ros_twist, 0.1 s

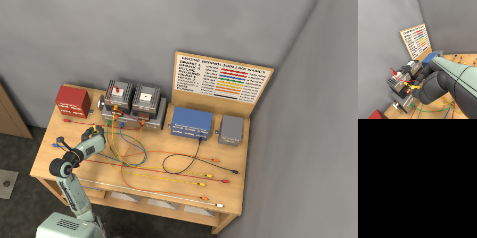R 565 226 292, 75 37 -55, 45 -89 2, 0, tips 19 43 147, 23 69 149, 8 55 75, -14 52 67. Base. Camera 36 -247 1746, 43 8 -90, 30 -95 6

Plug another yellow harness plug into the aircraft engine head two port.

twist: {linear: {x: 0.151, y: -0.214, z: -0.057}, angular: {x: 0.12, y: 0.41, z: -0.57}}
gripper: {position: 0.000}
thumb: {thumb_x: 0.000, thumb_y: 0.000, thumb_z: 0.000}
index: {index_x: 0.000, index_y: 0.000, index_z: 0.000}
middle: {middle_x: 0.000, middle_y: 0.000, middle_z: 0.000}
ring: {ring_x: 0.000, ring_y: 0.000, ring_z: 0.000}
cmd_vel: {linear: {x: 0.000, y: 0.000}, angular: {z: 0.00}}
